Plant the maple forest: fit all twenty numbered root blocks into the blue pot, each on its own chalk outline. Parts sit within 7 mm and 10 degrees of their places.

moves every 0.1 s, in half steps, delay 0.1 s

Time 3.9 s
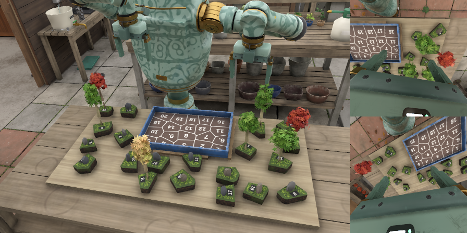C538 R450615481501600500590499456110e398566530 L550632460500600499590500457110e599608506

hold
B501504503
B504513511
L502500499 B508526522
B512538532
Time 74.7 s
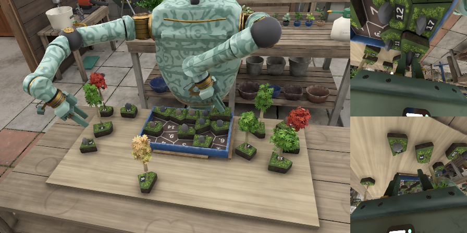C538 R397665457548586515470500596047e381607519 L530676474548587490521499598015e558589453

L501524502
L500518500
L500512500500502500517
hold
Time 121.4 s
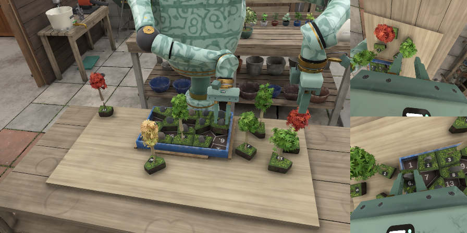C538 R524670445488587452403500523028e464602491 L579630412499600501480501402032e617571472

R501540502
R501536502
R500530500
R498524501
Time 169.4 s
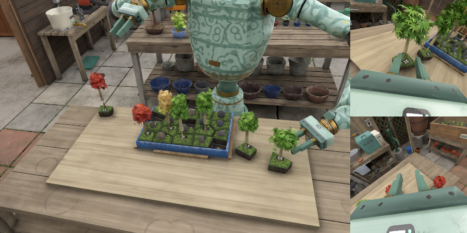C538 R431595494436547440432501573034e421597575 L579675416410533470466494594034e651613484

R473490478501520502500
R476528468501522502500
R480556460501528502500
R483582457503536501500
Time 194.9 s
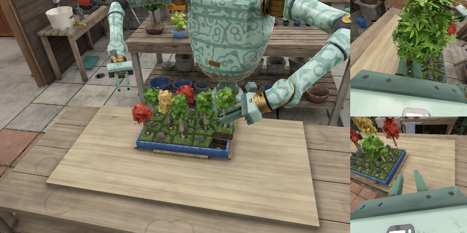C538 R425663506518548414403493476030e418600615 L522652433412546508509500600012e626595462

L485502505500494500500
hold
hold
hold
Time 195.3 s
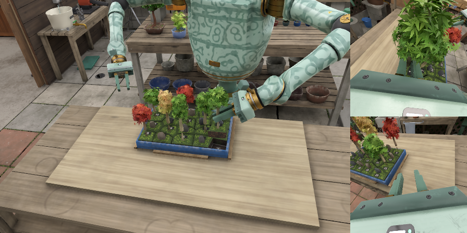C538 R425663506518548414403493476030e418600615 L518652434412547503504500600012e624594461

L500512500
L500526500502500499500
L501538502
L501542502
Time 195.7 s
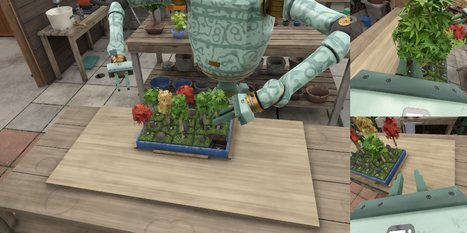C538 R425663506518548414403493476030e418600615 L518656434412547504504499600012e623596461

L501544502
L501542502
L500540500
L501536502
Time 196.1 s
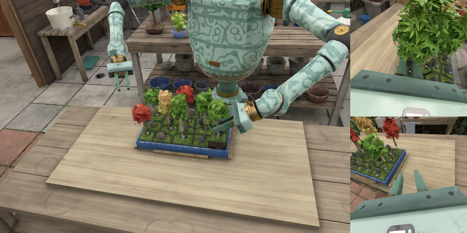C538 R425663506518548414403493476030e418600615 L518665434412547504504499600012e622602461

L501530502
L503524501
L502518499
L500510500500500500518
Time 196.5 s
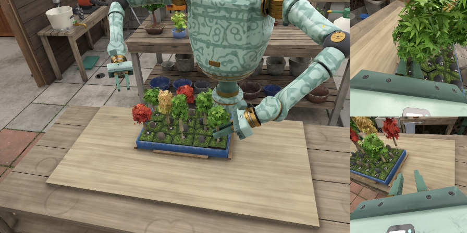C538 R425663506518548414403493476030e418600615 L518671434412547504504499600012e620607461

L501504502
hold
hold
L500500500
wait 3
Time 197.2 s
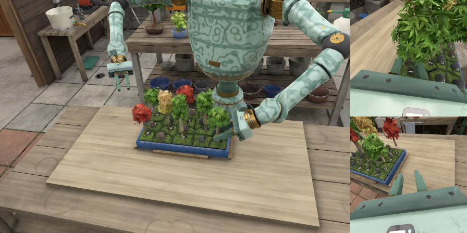C538 R425663506518548414403493476030e418600615 L518673434412547504504499600030e620609461

L515490499
L530482500
L544478499
L554478502
L574476506
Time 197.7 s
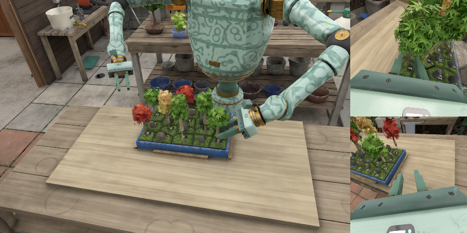C538 R425663506518548414403493476030e418600615 L523670434412547503503499600030e625606463

L594474509
L607476515
L611480520
L606484524
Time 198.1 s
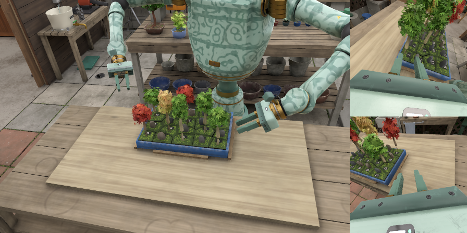C538 R425663506518548414403493476030e418600615 L541665435412547503503500600030e639601470

L593488523503500501500
L570492518
L546496511
L523498505
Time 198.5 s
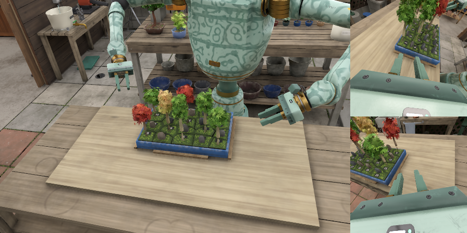C538 R425663506518548414403493476030e418600615 L561662440412547503503499600030e652597481

hold
hold
hold
L501498502
hold
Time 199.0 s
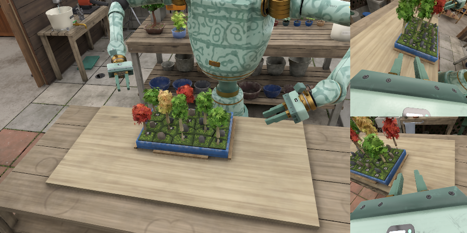C538 R425663506518548414403493476030e418600615 L564662441412547503503499600030e653597482

hold
L500500500
hold
hold
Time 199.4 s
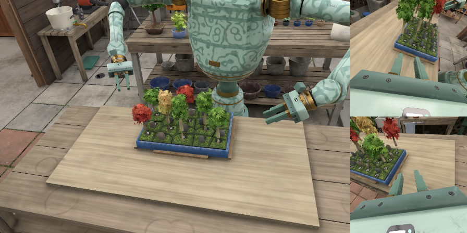C538 R425663506518548414403493476030e418600615 L564662441412547503503499600030e653597482

hold
hold
hold
hold
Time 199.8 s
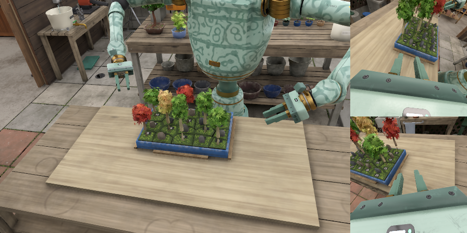C538 R425663506518548414403493476030e418600615 L564662441412547503503499600030e653597482

done
